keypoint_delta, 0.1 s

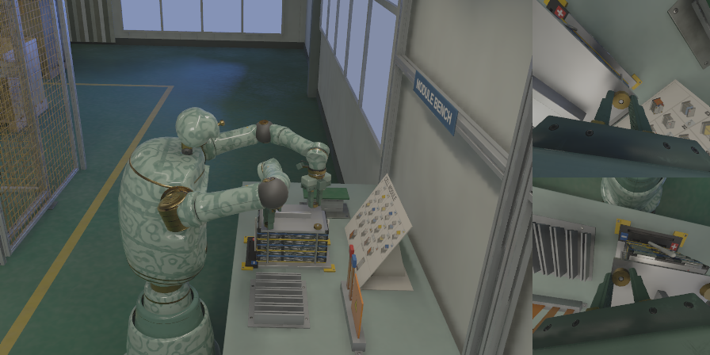R 29 970 1663, 0 100 -1, -40 1 92, 29. L 210 969 1824, 0 100 0, 85 0 52, 27. Base. Camera 1155, 1 43 90, 100 -2 0

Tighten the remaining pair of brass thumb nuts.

R499501500480499526523499476 L500500500479499476519499524 B500500500
